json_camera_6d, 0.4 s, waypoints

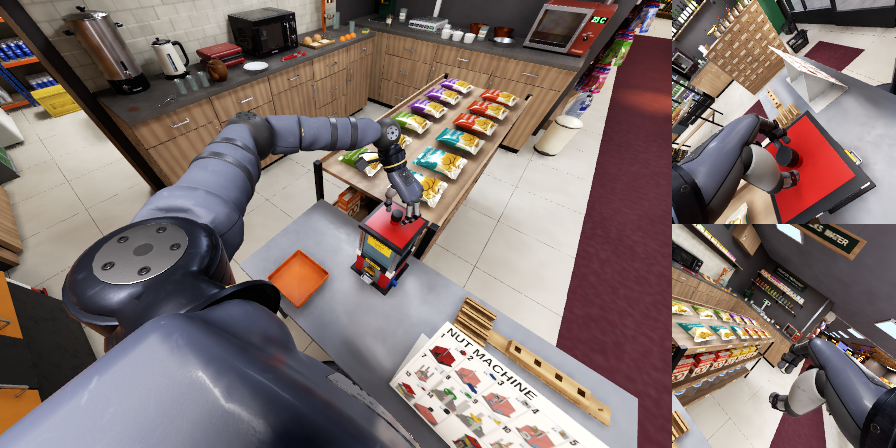R 547 163 207, 15 7 99, 22 -97 4, 37, tips 15 20 124, 23 73 125, 6 73 126, -10 40 66, -21 39 60. L 176 -28 645, -1 61 79, -67 -59 45, 42, tips 15 -18 125, 24 -75 126, 6 -75 125, -10 -40 64, -21 -39 58. Base. Head 40 52. Camera 823, 0 -61 -79
{"right": {"position": [0.547, 0.163, 0.207], "rotation": [-0.964, -0.214, 0.159, 0.223, -0.974, 0.041], "gripper": 0.037, "thumb": [0.015, 0.020, 0.124], "index": [0.023, 0.073, 0.125], "middle": [0.006, 0.073, 0.126], "ring": [-0.010, 0.040, 0.066], "little": [-0.021, 0.039, 0.060]}, "left": {"position": [0.176, -0.028, 0.645], "rotation": [-0.744, 0.523, -0.416, -0.668, -0.594, 0.448], "gripper": 0.042, "thumb": [0.015, -0.018, 0.125], "index": [0.024, -0.075, 0.126], "middle": [0.006, -0.075, 0.125], "ring": [-0.010, -0.040, 0.064], "little": [-0.021, -0.039, 0.058]}, "base": [0.000, 0.000, 0.000], "head": [0.702, 0.909]}

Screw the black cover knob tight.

{"right": {"position": [0.548, 0.164, 0.207], "rotation": [-0.964, -0.214, 0.159, 0.223, -0.974, 0.041], "gripper": 0.038, "thumb": [0.014, 0.020, 0.124], "index": [0.023, 0.073, 0.125], "middle": [0.006, 0.072, 0.126], "ring": [-0.010, 0.040, 0.065], "little": [-0.021, 0.039, 0.059]}, "left": {"position": [0.177, -0.028, 0.645], "rotation": [-0.152, 0.780, -0.607, -0.988, -0.125, 0.087], "gripper": 0.042, "thumb": [0.015, -0.018, 0.125], "index": [0.024, -0.075, 0.126], "middle": [0.006, -0.075, 0.125], "ring": [-0.010, -0.040, 0.066], "little": [-0.021, -0.039, 0.060]}, "base": [0.000, 0.000, 0.000], "head": [0.702, 0.909]}
